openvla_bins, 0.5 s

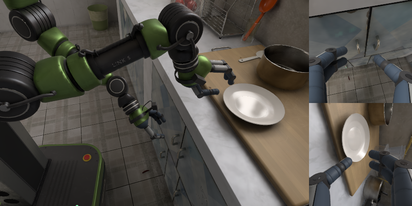R 189 -51 552, 79 25 55, 55 -68 -49, 31, tips 0 -25 145, 12 23 146, -12 23 146. L 26 99 770, 68 45 57, 3 77 -64, 50, tips 0 34 145, 12 -33 146, -12 -33 146. Camera 924, 3 -70 -71

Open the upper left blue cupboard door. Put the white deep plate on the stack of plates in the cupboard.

127 153 153 128 128 128 63 128 128 128 128 128 128 128 128 128 127 152 153 128 128 128 102 128 128 128 128 128 128 128 128 128
